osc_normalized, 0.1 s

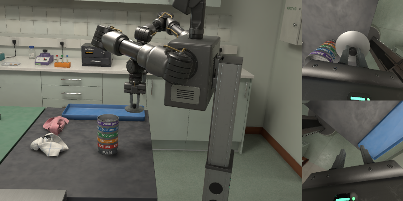R 399 -301 271, 0 0 -100, 96 -26 0, 44. L 352 -82 212, 1 0 -100, -97 -26 0, 21. Base. Camera -168 1400 743, 27 -92 -30, -96 -29 5

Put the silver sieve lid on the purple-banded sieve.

[0.000, 0.000, 0.000, 0.000, 0.000, 0.000, 0.20, 0.059, 0.101, 0.036, 0.000, 0.000, 0.000, 0.98, 0.000, 0.000, 0.000]
